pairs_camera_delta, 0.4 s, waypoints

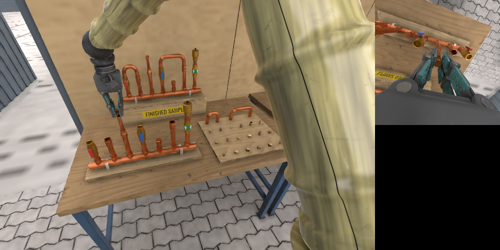R -270 -59 662, 0 80 60, -96 16 -22, 15. Base. Head -14 37. Camera 651, 0 -80 -60

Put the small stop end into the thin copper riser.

position x=+0 y=+14 z=+10 rotation rx=-0.1 ry=+0.0 rz=+0.0 grip=-15 | base forward=+0 left=+0 turn_left=+0.0 | head pan=+0.1 tilt=+0.0
